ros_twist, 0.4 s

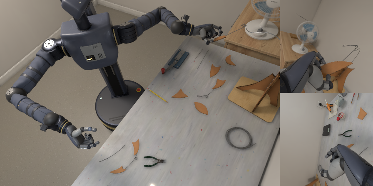R 657 -3 1066, 9 99 9, 84 -2 -55, 25, tips 15 19 124, 15 74 126, 6 43 74, -10 40 66, -22 39 59. L 280 678 1093, 84 45 -32, 42 -89 -14, 24, tips 17 -20 107, 17 -73 108, 6 -45 63, -10 -43 56, -22 -42 51. Camera 980 249 1820, -55 -3 -84, 17 98 -14

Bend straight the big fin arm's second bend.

right_twist: {linear: {x: 0.000, y: 0.000, z: 0.000}, angular: {x: 0.00, y: 0.00, z: 0.00}}
right_gripper: {position: 0.025}
right_thumb: {thumb_x: 0.000, thumb_y: 0.000, thumb_z: 0.000}
right_index: {index_x: 0.000, index_y: 0.000, index_z: 0.000}
right_middle: {middle_x: 0.000, middle_y: 0.000, middle_z: 0.000}
right_ring: {ring_x: 0.000, ring_y: 0.000, ring_z: 0.000}
right_little: {little_x: 0.000, little_y: 0.000, little_z: 0.000}
left_twist: {linear: {x: 0.014, y: 0.014, z: -0.023}, angular: {x: 0.00, y: 0.05, z: 0.00}}
left_gripper: {position: 0.009}
left_thumb: {thumb_x: 0.000, thumb_y: 0.000, thumb_z: 0.000}
left_index: {index_x: 0.000, index_y: 0.000, index_z: 0.000}
left_middle: {middle_x: 0.000, middle_y: 0.000, middle_z: 0.000}
left_ring: {ring_x: 0.000, ring_y: 0.000, ring_z: 0.000}
left_little: {little_x: 0.000, little_y: 0.000, little_z: 0.000}
